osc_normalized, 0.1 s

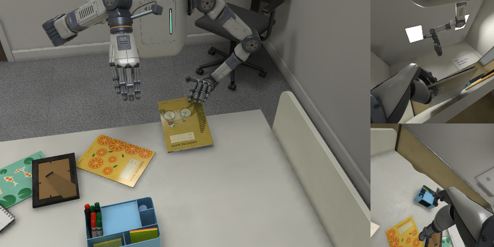R 515 -127 1142, 0 0 -100, 100 0 0, 96, tips 15 -12 123, 21 106 124, 4 106 125, -13 107 122, -28 104 102. L 240 112 810, 83 -49 -26, -22 13 -97, 2, tips 17 -36 124, 27 -53 126, 5 -53 124, -13 -52 122, -28 -52 109. Camera 1342 -150 1760, -71 15 -69, 19 98 1

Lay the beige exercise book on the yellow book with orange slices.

[0.000, 0.000, 0.000, 0.000, 0.000, 0.000, -1.00, 0.000, 0.000, 0.000, 0.000, 0.000, 0.000, 0.000, 0.000, 0.000, 0.000, 0.000, 0.000, 0.000, 0.000, 0.000, 0.042, -0.010, 0.116, -0.019, -0.032, 0.000, 1.00, 0.000, 0.000, 0.000, 0.000, 0.000, 0.000, 0.000, 0.000, 0.000, 0.000, 0.000, 0.000, 0.000, 0.000, 0.000]
